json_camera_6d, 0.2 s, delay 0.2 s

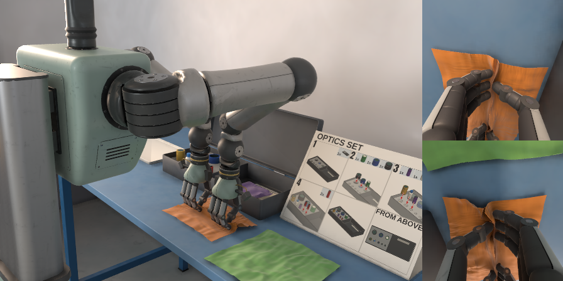R 46 245 1321, -5 96 28, -78 14 -62, 1, tips 0 -8 142, 23 9 144, 0 11 145, -23 9 145. L -44 210 1430, -5 96 28, 77 -14 62, 1, tips 0 8 141, 23 -9 144, 0 -10 145, -23 -9 145. Base. Camera 647, 2 -95 -30
{"right": {"position": [0.046, 0.245, 1.321], "rotation": [0.630, 0.248, -0.736, -0.775, 0.143, -0.615], "gripper": 0.001, "thumb": [0.000, -0.008, 0.142], "index": [0.023, 0.009, 0.144], "middle": [0.000, 0.011, 0.145], "ring": [-0.023, 0.009, 0.145]}, "left": {"position": [-0.044, 0.210, 1.430], "rotation": [-0.632, -0.244, 0.735, 0.773, -0.142, 0.618], "gripper": 0.001, "thumb": [0.000, 0.008, 0.141], "index": [0.023, -0.009, 0.144], "middle": [0.000, -0.010, 0.145], "ring": [-0.023, -0.009, 0.145]}, "base": [0.000, 0.000, 0.000]}

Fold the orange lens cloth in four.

{"right": {"position": [0.047, 0.245, 1.322], "rotation": [0.630, 0.247, -0.736, -0.775, 0.144, -0.615], "gripper": 0.000, "thumb": [0.000, -0.004, 0.141], "index": [0.023, 0.007, 0.145], "middle": [0.000, 0.006, 0.144], "ring": [-0.023, 0.006, 0.145]}, "left": {"position": [-0.042, 0.210, 1.431], "rotation": [-0.632, -0.243, 0.735, 0.773, -0.143, 0.618], "gripper": 0.000, "thumb": [0.000, 0.004, 0.140], "index": [0.023, -0.008, 0.144], "middle": [0.000, -0.008, 0.145], "ring": [-0.023, -0.007, 0.145]}, "base": [0.000, 0.000, 0.000]}
